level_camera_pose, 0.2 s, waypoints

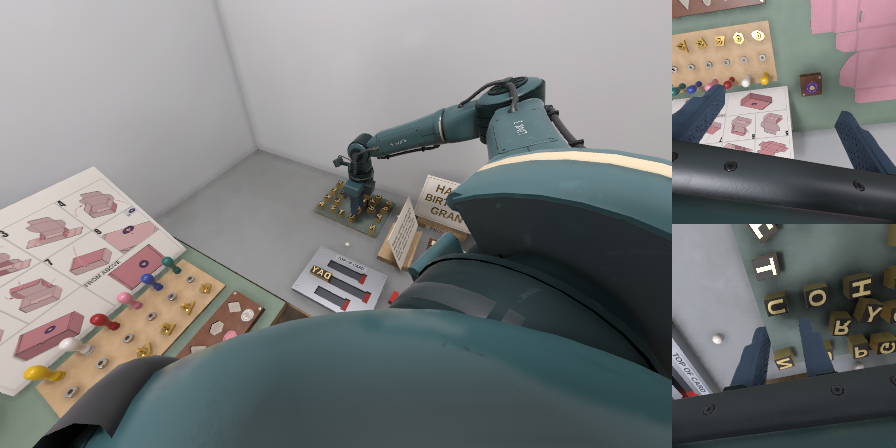R 68 516 522, 0 100 0, 50 0 87, 30. L -561 192 -31, 0 100 0, -75 0 -66, 110. Base. Head -41 49. Camera 593, 0 75 66, 100 0 0
R517629381500600500550500587030 L360548242500600500425500434110 B500500500 E500500

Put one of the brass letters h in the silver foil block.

R525631399500600500550499586031 B500500501
